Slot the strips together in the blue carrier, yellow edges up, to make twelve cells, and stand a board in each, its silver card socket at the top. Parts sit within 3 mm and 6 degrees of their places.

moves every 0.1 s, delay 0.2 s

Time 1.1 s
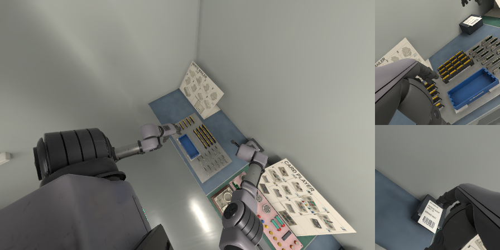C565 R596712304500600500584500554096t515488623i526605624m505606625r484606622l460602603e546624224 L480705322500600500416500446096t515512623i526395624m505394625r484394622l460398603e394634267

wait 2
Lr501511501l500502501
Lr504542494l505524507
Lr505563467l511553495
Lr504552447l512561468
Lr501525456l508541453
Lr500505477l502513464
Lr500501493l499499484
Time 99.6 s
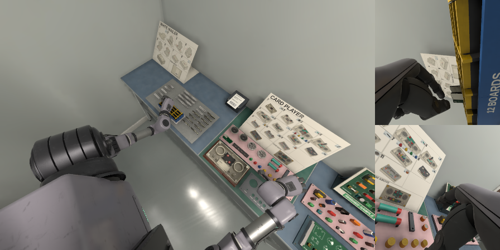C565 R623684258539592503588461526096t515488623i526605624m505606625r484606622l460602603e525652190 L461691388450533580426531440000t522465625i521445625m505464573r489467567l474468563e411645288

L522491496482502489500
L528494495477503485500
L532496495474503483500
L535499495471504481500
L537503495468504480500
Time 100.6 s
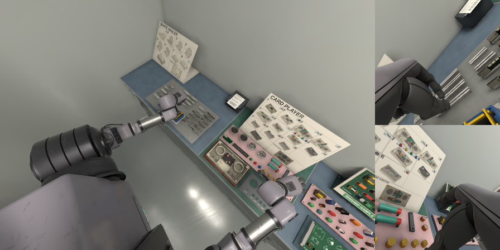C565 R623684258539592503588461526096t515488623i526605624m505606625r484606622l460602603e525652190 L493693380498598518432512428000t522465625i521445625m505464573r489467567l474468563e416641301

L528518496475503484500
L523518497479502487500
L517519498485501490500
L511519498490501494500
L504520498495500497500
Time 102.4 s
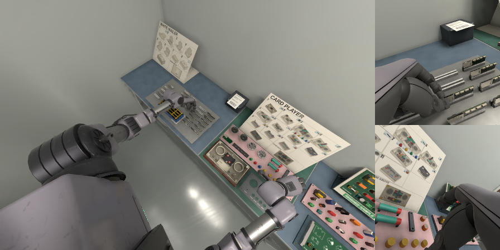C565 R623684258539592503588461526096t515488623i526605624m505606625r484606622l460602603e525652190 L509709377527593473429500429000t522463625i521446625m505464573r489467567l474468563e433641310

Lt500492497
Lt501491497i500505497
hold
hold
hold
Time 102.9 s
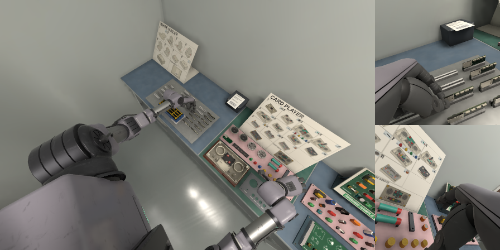C565 R623684258539592503588461526096t515488623i526605624m505606625r484606622l460602603e525652190 L509709377527593473429500429000t522463625i521447624m505464573r489467567l474468563e433641310

L500494500
L499486500501500501500
L491476501506501506500
L482470501512501511500
L472465501519502517500
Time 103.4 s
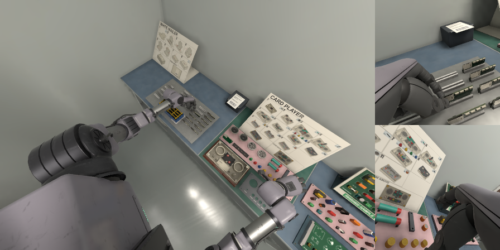C565 R623684258539592503588461526096t515488623i526605624m505606625r484606622l460602603e525652190 L509706377525593474429500429000t523462625i521447624m505464573r489467567l474468563e429641310

L466463501524502521500
L462464501527502524500
L459467501529502526500
L457472502530502528500
L455478503531502528500
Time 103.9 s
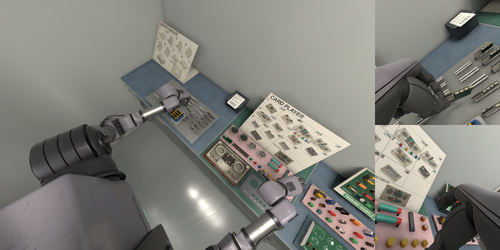C565 R623684258539592503588461526096t515488623i526605624m505606625r484606622l460602603e525652190 L491688379491599512427502432000t523462625i521447624m505464573r489467567l474468563e413638305

L456485502531502528500
L458491502530502528500
L463498502527501525500
L467502503524501522500
L474505503518501517500
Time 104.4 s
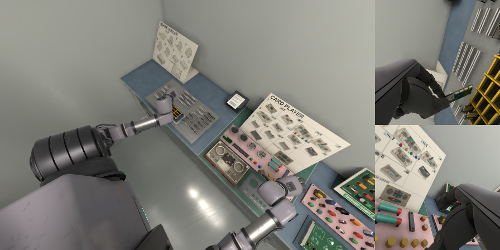C565 R623684258539592503588461526096t515488623i526605624m505606625r484606622l460602603e525652190 L468677382452565558424501435000t523462625i521447624m505464573r489467567l474468563e405640293

L482506502512501513500
L491504501506501507500
hold
hold
hold
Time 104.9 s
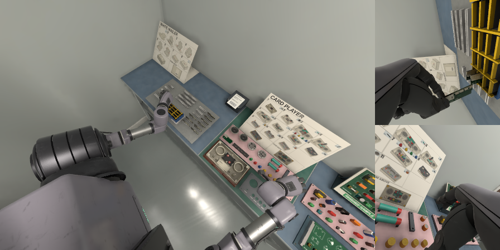C565 R623684258539592503588461526096t515488623i526605624m505606625r484606622l460602603e525652190 L458678383441537572423499437000t523462625i521447624m505464573r489467567l474468563e403640289

L499504499501499500500
L498508497
L498516497502499499500
L499523499
L500530500501499499500
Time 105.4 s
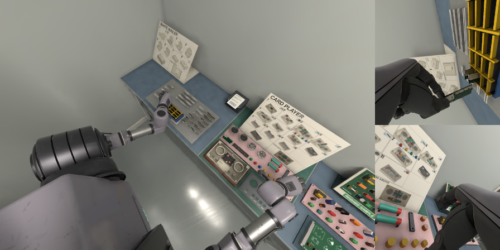C565 R623684258539592503588461526096t515488623i526605624m505606625r484606622l460602603e525652190 L458680382440537571423500436000t523462625i521447624m505464573r489467567l474468563e405642287

L500532500
L500529500
L500522500
L500514500
L500507500
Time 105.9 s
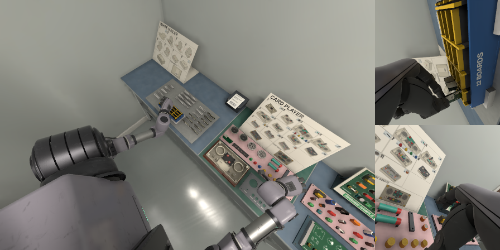C565 R623684258539592503588461526096t515488623i526605624m505606625r484606622l460602603e525652190 L457694382440536571424502435000t523462625i521447624m505464573r489467567l474468563e411646285

L500503500
L500502500
L500502500
L500502500
L499502499501500498500
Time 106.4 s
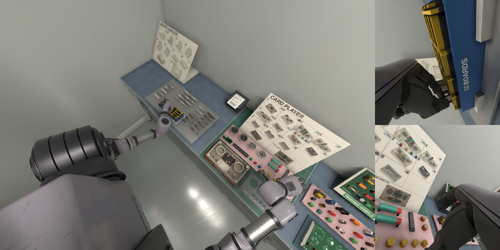C565 R623684258539592503588461526096t515488623i526605624m505606625r484606622l460602603e525652190 L458697382440536571424502435000t523462625i521447624m505464573r489467567l474468563e412646284

L498502498502500497500
hold
hold
hold
Lt501502500i500497500
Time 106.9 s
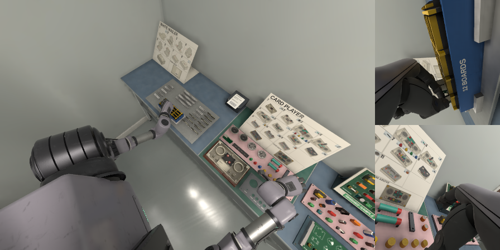C565 R623684258539592503588461526096t515488623i526605624m505606625r484606622l460602603e525652190 L457698382441536572424505435000t522462625i521447624m505464573r489467567l474468563e412646284

Lt501503500i501494500
Lt502504500i501492500
Li501493500
Lt500501500i500499501
Lt499499500i500503501
Li499506500
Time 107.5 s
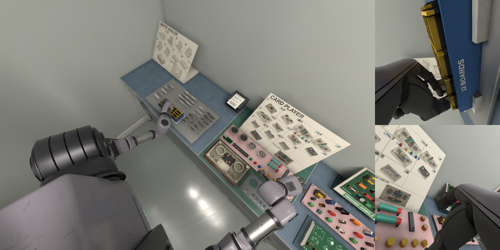C565 R623684258539592503588461526096t515488623i526605624m505606625r484606622l460602603e525652190 L457698382441536572424505435000t524466625i522438624m505464573r489467567l474468563e412646284

Li500503500
hold
hold
hold
hold
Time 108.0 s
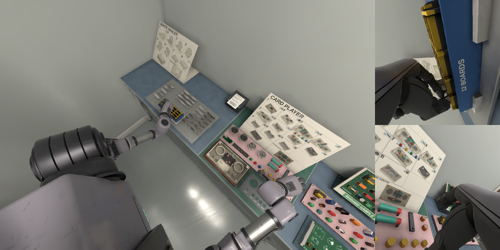C565 R623684258539592503588461526096t515488623i526605624m505606625r484606622l460602603e525652190 L457698382441536572424505435000t523465625i521443625m505464573r489467567l474468563e412646284

hold
L499498500
L499497500
L499495499
L500492499
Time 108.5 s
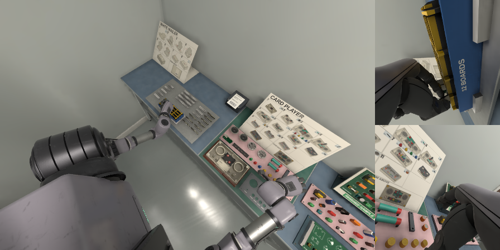C565 R623684258539592503588461526096t515488623i526605624m505606625r484606622l460602603e525652190 L457698382441536572424505435000t523465625i521443625m505464573r489467567l474468563e411646284

L500487499
L501483500499500499500
L507483498494500494500
L516487497487500488500
L526490495480499482500
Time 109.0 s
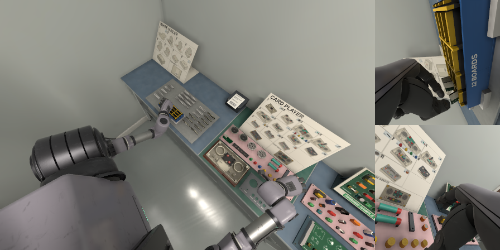C565 R623684258539592503588461526096t515488623i526605624m505606625r484606622l460602603e525652190 L457692382442538572424505435000t523465625i521443625m505464573r489467567l474468563e408644285

L532494495475499479500
L537498494472500476500
L540501493469500473500
L542506493468500472500
L541509493468499473500
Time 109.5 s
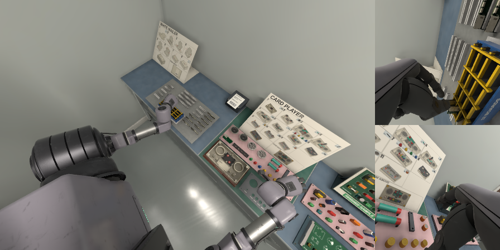C565 R623684258539592503588461526096t515488623i526605624m505606625r484606622l460602603e525652190 L473690378463580547426505433000t523465625i521443625m505464573r489467567l474468563e409642293

L541512494468499473500
L537514495470499474500
L531517496472499476500
L526519496475499479500
L519519497483500484500
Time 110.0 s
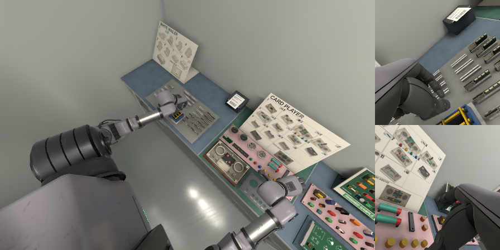C565 R623684258539592503588461526096t515488623i526605624m505606625r484606622l460602603e525652190 L495697373507600496429502430000t523465625i521443625m505464573r489467567l474468563e415639305

L512520498489500490500
L505520499
L502519500498499498500
L500515500
L500510500
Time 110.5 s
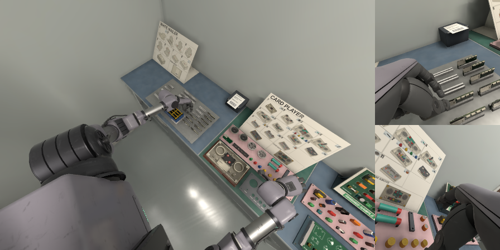C565 R623684258539592503588461526096t515488623i526605624m505606625r484606622l460602603e525652190 L503706371526593474429500430000t523465625i521443625m505464573r489467567l474468563e422640307

hold
hold
hold
Lt500497500i500505499
hold
hold
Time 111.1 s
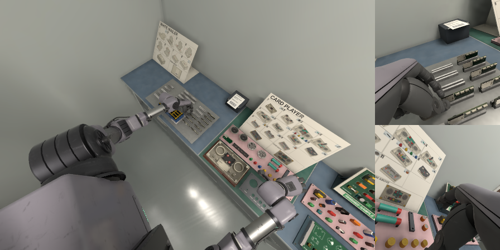C565 R623684258539592503588461526096t515488623i526605624m505606625r484606622l460602603e525652190 L504709371527593474429500429000t523465625i521443625m505464573r489467567l474468563e424641307

Lt499497500i500503500
Lt499496500i500505499
Lt499494499i499506498
Lt499493498i499507497
Lt500492497i499508496
Lt501492496
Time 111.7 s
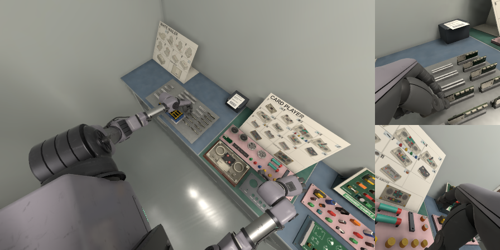C565 R623684258539592503588461526096t515488623i526605624m505606625r484606622l460602603e525652190 L504709371527593474429500429000t522463626i521447625m505464573r489467567l474468563e424641307

Lt501491496
hold
L500500500
L500499500
L500493500
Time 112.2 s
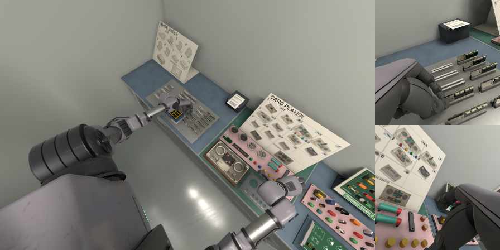C565 R623684258539592503588461526096t515488623i526605624m505606625r484606622l460602603e525652190 L503709371527593474429500429000t522463624i521448624m505464573r489467567l474468563e424641307

L499486501501500501500
L496480502506501506500
L492476503512501511500
L487473504518501517500
L483472505523502521500
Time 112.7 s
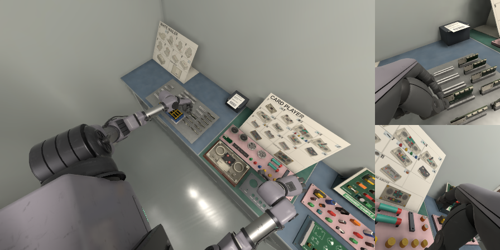C565 R623684258539592503588461526096t515488623i526605624m505606625r484606622l460602603e525652190 L502703372521595479429501430000t522463624i521448624m505464573r489467567l474468563e419640306

L481471507527502525500
L479471507530502527500
L477473507531502528500
L475478506530502529500
L473482505530502529500
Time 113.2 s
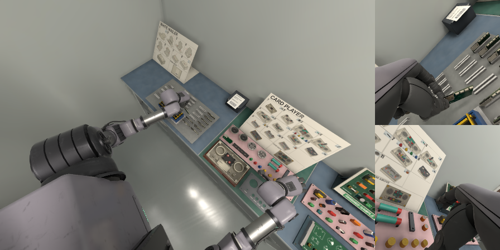C565 R623684258539592503588461526096t515488623i526605624m505606625r484606622l460602603e525652190 L491688377482596523426502432000t522463624i521448624m505464573r489467567l474468563e419644298

L474487505529502527500
L476491504527502525500
L478495503524502523500
L483498502518501517500
L488500501512501512500
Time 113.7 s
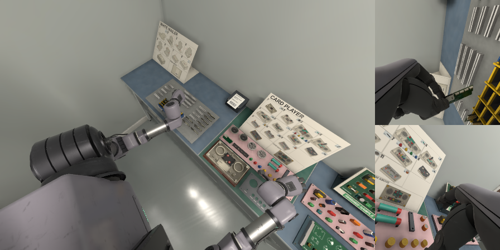C565 R623684258539592503588461526096t515488623i526605624m505606625r484606622l460602603e525652190 L477678381446556564424500435000t522463624i521448624m505464573r489467567l474468563e420649286

L493500501507501507500
hold
hold
hold
L500504499500501500500
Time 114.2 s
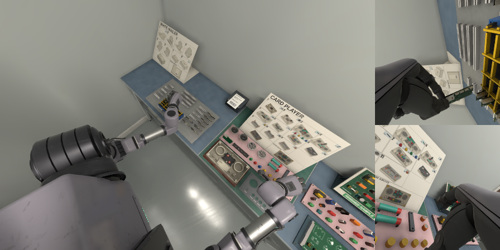C565 R623684258539592503588461526096t515488623i526605624m505606625r484606622l460602603e525652190 L472677382440536572423499436000t522463624i521448624m505464573r489467567l474468563e418649285

L500509499500502500500
L500517499
L500525501499500501500
L501530501
L501531501
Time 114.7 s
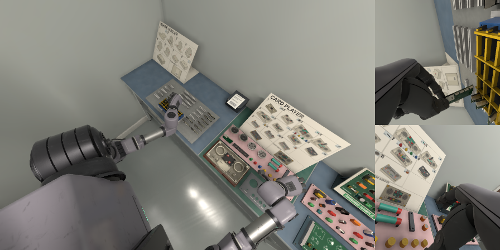C565 R623684258539592503588461526096t515488623i526605624m505606625r484606622l460602603e525652190 L472684382441536572422498438000t522463624i521448624m505464573r489467567l474468563e420649284

L500528500
L499522499
L500513500
L500507500
L500503500
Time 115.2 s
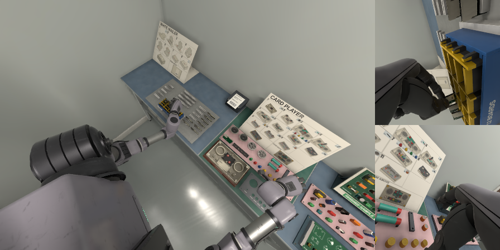C565 R623684258539592503588461526096t515488623i526605624m505606625r484606622l460602603e525652190 L472696382441536572422497437000t522463624i521448624m505464573r489467567l474468563e424651283

L500503500
L500503500
L500502500
L501501501499500501500
L501501501498500502500
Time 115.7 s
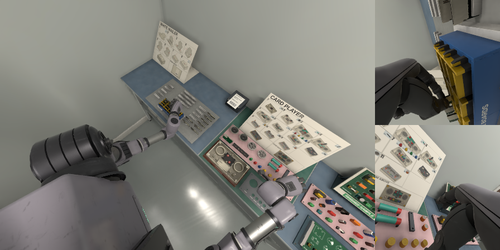C565 R623684258539592503588461526096t515488623i526605624m505606625r484606622l460602603e525652190 L472698382441536572422498438000t522463624i521448624m505464573r489467567l474468563e425651283

L501501501498500502500
hold
hold
Lt501502501i501492502
Lt502504501i501492501
Lt502505501
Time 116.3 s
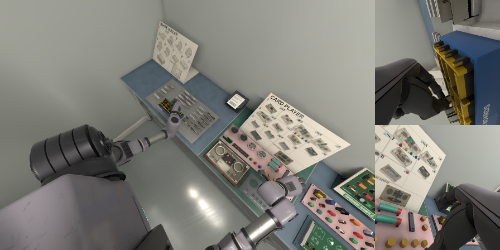C565 R623684258539592503588461526096t515488623i526605624m505606625r484606622l460602603e525652190 L473698382440536572422494438000t522463624i521448624m505464573r489467567l474468563e425651283

Lt501503500i501493500
Lt499500500i500498501
Lt499498500i500500501
Lt499498500i500503500
hold
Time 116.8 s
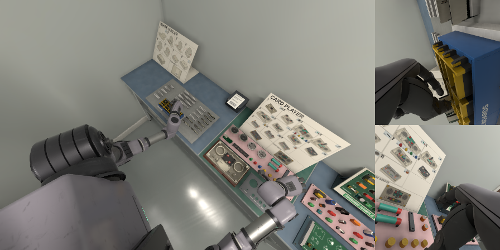C565 R623684258539592503588461526096t515488623i526605624m505606625r484606622l460602603e525652190 L473698382440537571422494438000t523466625i522438626m505464573r489467567l474468563e425651283

hold
L500499500
L500497500
L501494500
L501492500
L500487500
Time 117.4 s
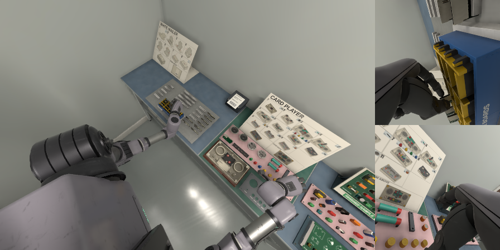C565 R623684258539592503588461526096t515488623i526605624m505606625r484606622l460602603e525652190 L473697382440537571422494438000t523465625i522440625m505464573r489467567l474468563e425651283

L502484500499500499500
L511484500494499494500
L523486499487498488500
L536490497480498482500
L545494496476497477500
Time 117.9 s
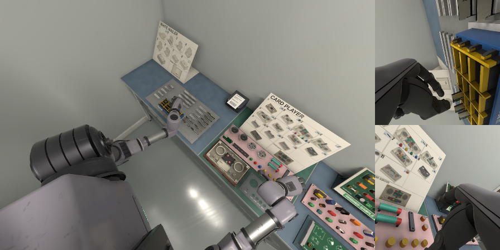C565 R623685258539592503588461526096t515488623i526605624m505606625r484606622l460602603e525652190 L476691382442544569422495437000t523465625i522440625m505464573r489467567l474468563e426651284

L550499495473497475500
L555502494470497473500
L557505494469497472500
L557508495469497471500
L554512495469497471500
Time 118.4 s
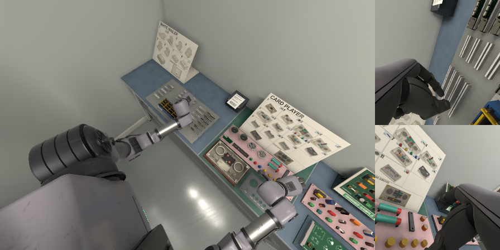C565 R623684258539592503588461526096t515488623i526605624m505606625r484606622l460602603e525652190 L501691379468588535424499435000t523465625i522440625m505464573r489467567l474468563e440650293

L551515496470496472500
L544517497474496475500
L537518497477497479500
L525520498483498484500
L515520500490498490500
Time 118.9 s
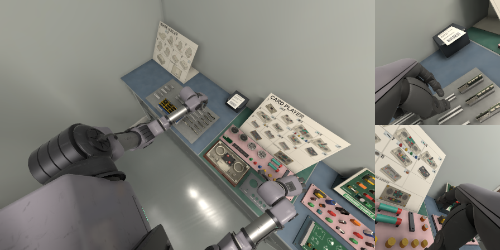C565 R623684258539592503588461526096t515488623i526605624m505606625r484606622l460602603e525652190 L530698374514598486428500431000t523465625i522440625m505464573r489467567l474468563e453645305

L506521500495499495500
L502520500
L500516501
L500509501
L500504500
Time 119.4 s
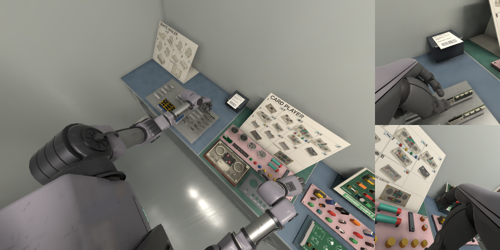C565 R623684258539592503588461526096t515488623i526605624m505606625r484606622l460602603e525652190 L536708374526593473429500430000t523465625i522440625m505464573r489467567l474468563e459642308

hold
hold
hold
Lt500497500i499508499
hold
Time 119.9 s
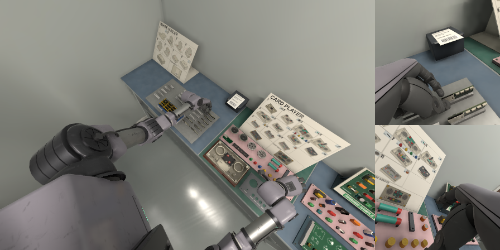C565 R623684258539592503588461526096t515488623i526605624m505606625r484606622l460602603e525652190 L536709374526593473429500430000t523465625i522440625m505464573r489467567l474468563e459642308

hold
Li500503499
Lt500496499i500504498
Lt500495498i500505498
Lt500493497i500506497
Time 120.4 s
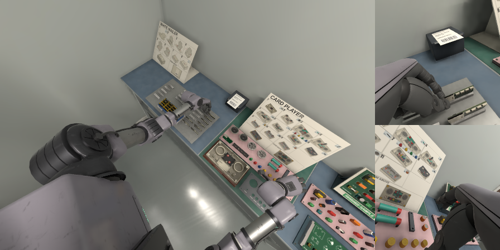C565 R623684258539592503588461526096t515488623i526605624m505606625r484606622l460602603e525652190 L536709374526593473429500430000t523464626i521447625m505464573r489467567l474468563e459642308

Lt500492496i499506497
Lt500491496i499507497
hold
hold
L500494500
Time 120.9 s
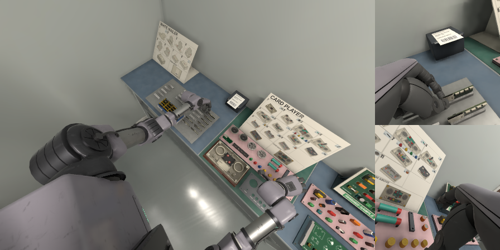C565 R623684258539592503588461526096t515488623i526605624m505606625r484606622l460602603e525652190 L536709374526593473429500430000t522462624i521447624m505464573r489467567l474468563e459642308

L498485500501500501500
L488475501506500505500
L477468502512501511500
L464463502518501517500
L456462502523502521500
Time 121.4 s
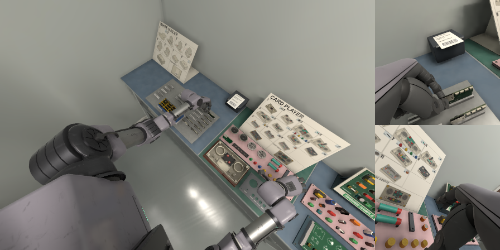C565 R623684258539592503588461526096t515488623i526605624m505606625r484606622l460602603e525652190 L533702374522595478429500430000t522462624i521447624m505464573r489467567l474468563e452645305

L449465501527502524500
L444469500529502527500
L441474500530502529500
L441479500530502529500
L441485501531502529500
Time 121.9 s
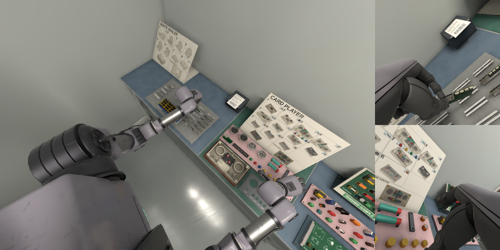C565 R623684258539592503588462526096t515488623i526605624m505606625r484606622l460602603e525652190 L507684376482596522426502432000t522462624i521447624m505464573r489467567l474468563e435649296

L444492501529502527500
L450497501526502525500
L456501501524502523500
L467504501518501518500
L478506500513501512500
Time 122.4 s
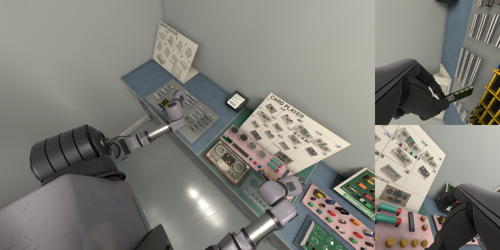C565 R623684258539592503588462526096t515488623i526605624m505606625r484606622l460602603e525652190 L477677378446556563424500435000t522462624i521447624m505464573r489467567l474468563e419649284

L489503501507501506500
hold
L499500501
hold
L500501500
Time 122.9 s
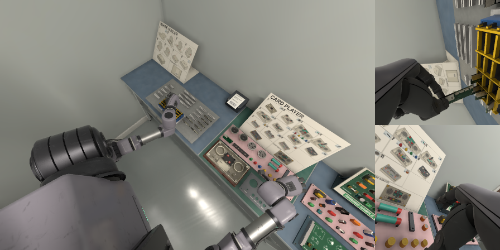C565 R623684258539592503588461526096t515488623i526605624m505606625r484606622l460602603e525652190 L469677379441537571423499436000t522462624i521447624m505464573r489467567l474468563e414648283

L498504499502502499500
L497508497503504497500
L496517497502504497500
L498524498501502498500
L500529500501501499500
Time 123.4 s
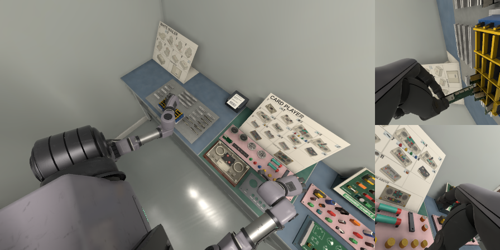C565 R623684258539592503588461526096t515488623i526605624m505606625r484606622l460602603e525652190 L468680378444537574421502439000t522462624i521447624m505464573r489467567l474468563e412647282

L501531500
L500528500
L500523500
L500513500
L500507500
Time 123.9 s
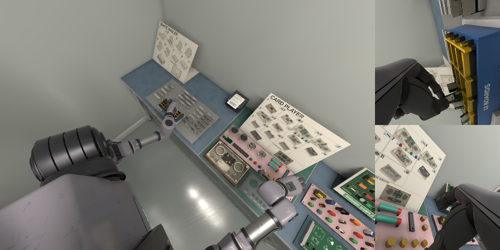C565 R623684258539592503588461526096t515488623i526605624m505606625r484606622l460602603e525652190 L468694378445536575420504440000t522462624i521447624m505464573r489467567l474468563e416649281

L500504500
L500502500
L500502500
L499503500
L499502499501500498500
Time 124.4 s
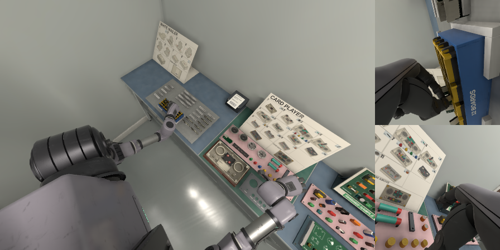C565 R623684258539592503588461526096t515488623i526605624m505606625r484606622l460602603e525652190 L468697378445537575420504440000t522462624i521447624m505464573r489467567l474468563e417649281

L498502498502500497500
hold
hold
Lt501500501i500501500
Lt502499502i500502500
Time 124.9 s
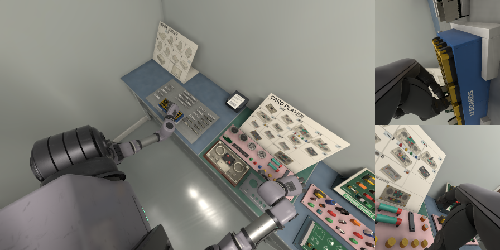C565 R623684258539592503588461526096t515488623i526605624m505606625r484606622l460602603e525652190 L468698378446536576420507440000t522462624i521447624m505464573r489467567l474468563e417649280

Lt503502503i500499500
Lt504502501
Li500496500
Lt501500498
Lt498499498i500497499
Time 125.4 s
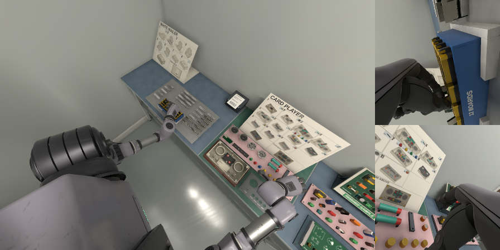C565 R623684258539592503588461526096t515488623i526605624m505606625r484606622l460602603e525652190 L468698378446537576420507440000t525465626i521445624m505464573r489467567l474468563e417649281

Lt497499499i500501500
hold
Li500502501
Li500501501
hold
